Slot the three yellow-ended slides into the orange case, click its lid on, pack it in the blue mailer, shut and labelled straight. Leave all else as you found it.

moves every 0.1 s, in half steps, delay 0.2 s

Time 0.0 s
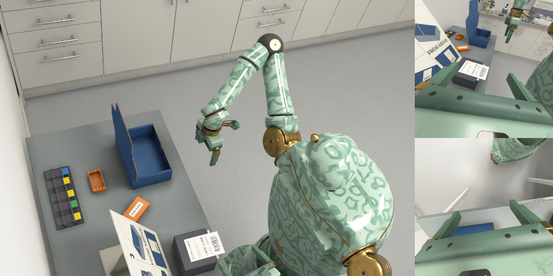C553 R548833476499600500544500410110e590749528 L569813371450535579586507551110e644836294

hold
R501496502 L500496500
R503488501e502494504 L503488501e504482498
R503478501e499484507 L503476501e509468496
R503468501e497474508 L503466501e511456499
R500460500e497468508 L503460501e511450499
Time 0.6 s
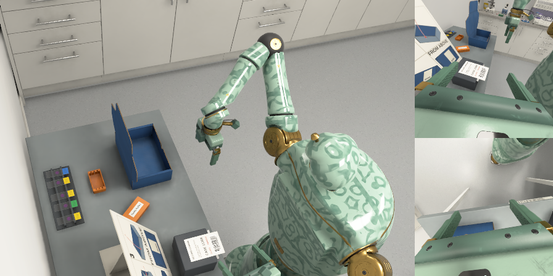C553 R548830476499600500544500410110e591748529 L569810371450535579586507551110e644832293

R500452500e501464506 L503452501e506446499
R502450499e505464506 L500450500e504446500
R503454501e503464505 L500456500e505450502
R501460502499500503500e500466504 L502460499498500501500e509456505
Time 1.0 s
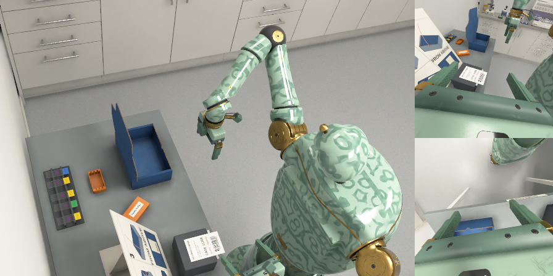C553 R548820476499600500544500410110e591740530 L570800372450535579586507551110e645821293

R500460500e498464505 L502458499e509454505
R500458500500500500500e495462504 L501458502e509452505
R500454500e496460502 L501454502e508450503
R500458500e499460503 L500458500e508452503
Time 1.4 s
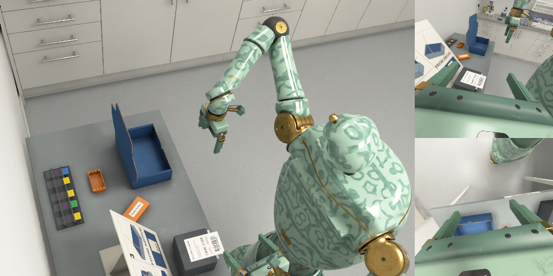C553 R548811476498600499544500410110e590732531 L570791372450536579586508551110e647810294

R500458500e499462503 L499458498e508452503
R500456500e499462503 L500456500e508452503
R500456500e499460503 L500456500e508452503
R500458500e498460501 L500458500e508454503
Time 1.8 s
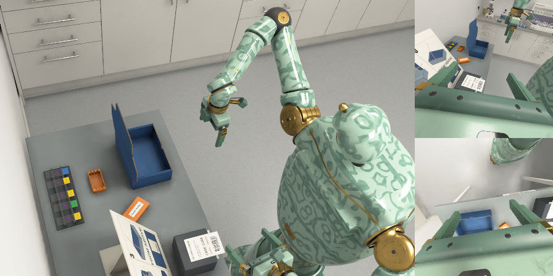C553 R548801476499600500544500410110e590723531 L570781371450536579586508551110e648800295

R502462499e498460501 L502460499e508456503
R502458499e500460500 L500458500e507454501
R500458500e500460500 L500460500e505454502
R500460500e498462501 L500460500e506456504
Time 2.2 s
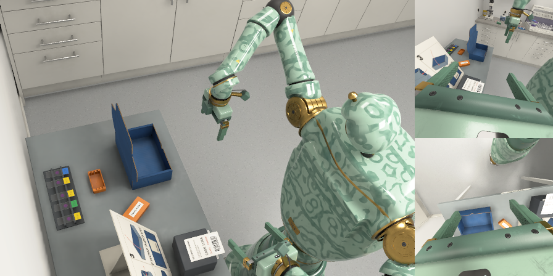C553 R548792476499600500544500410110e590714532 L569772371450536579586508551110e650790296

R500460500e498460501 L500460500e505456502
R500458500e500460500 L500458500502500499500e505454502
R500460500e498460501 L500460500e505454502
R500462500e496460500 L500462500e507454501
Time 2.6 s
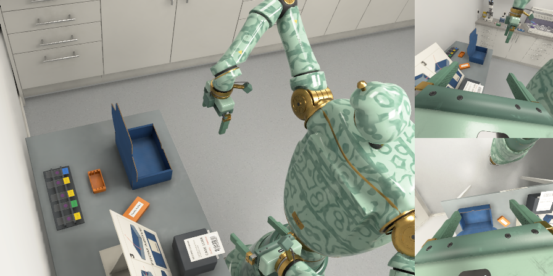C553 R548783476499600499544500410110e589706532 L569764371450535579586507551110e651780296

R500470500e494462501 L500470500e510458502
R500478500e496472500 L500480500e507470501
L500490500e504484498
hold
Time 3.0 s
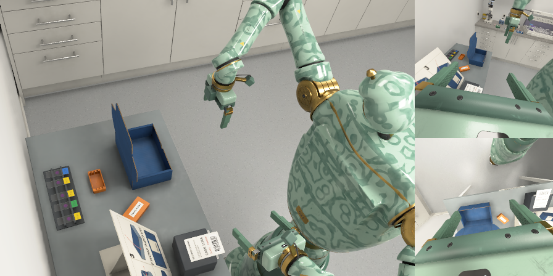C553 R548777476499600500544500410110e588698532 L569757371450535579586507551110e652771297

hold
hold
hold
hold
B501496505
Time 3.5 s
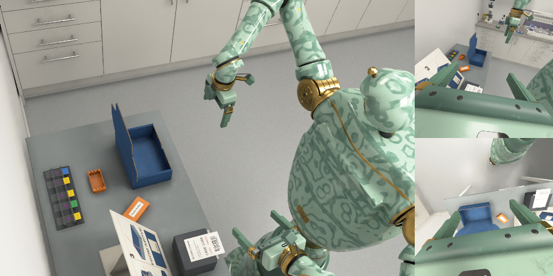C553 R548777476499600499544500410110e588698532 L569757371450535579586507551110e652770296

B502490513
B502483521
R498500505499500498500 B504476528
B505470536
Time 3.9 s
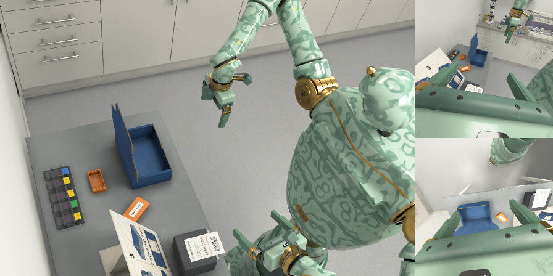C553 R544776475498600500547500412110e582698533 L569757371447535577584507554110e655770300

R498500501 B506464543
B508459549
B509455555
B510451559
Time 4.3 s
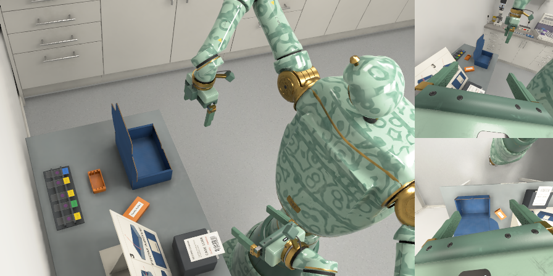C553 R531776474499600499556500417110e567698535 L567757373439535571578507562110e659770309

B511448563
B511446566
B511445567
B511444568
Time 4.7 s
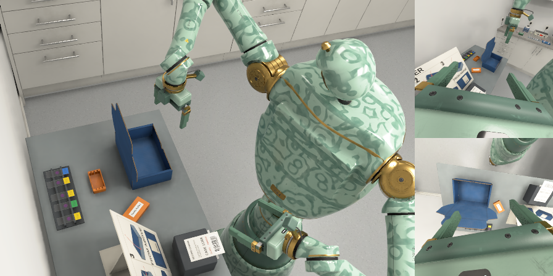C553 R507777466499600499572500431110e526698532 L563757375426535557563507577110e667770333

B511445567
B511447564
B511449562
B510452558
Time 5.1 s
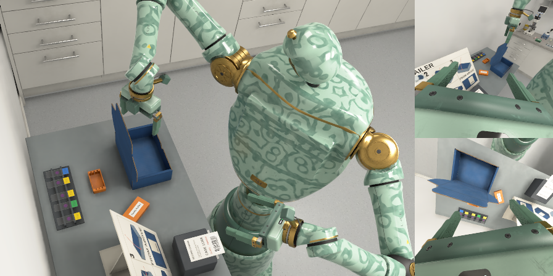C553 R485777454500600499584500446110e490698523 L558757377416535541546507588110e669770356

B508456553
B507461548
B507465542
B505471534
